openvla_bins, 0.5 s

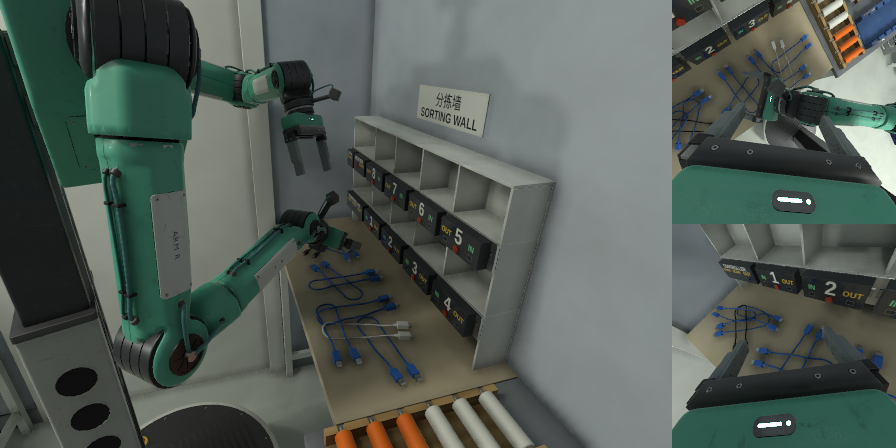R 8 39 993, 43 16 89, 83 32 -46, 110. L -51 -131 845, 24 97 10, -47 21 -86, 110. Base. Camera 605, 1 -91 -42

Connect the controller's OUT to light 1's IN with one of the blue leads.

128 128 128 128 128 128 255 135 126 144 130 124 119 255 128 128 128
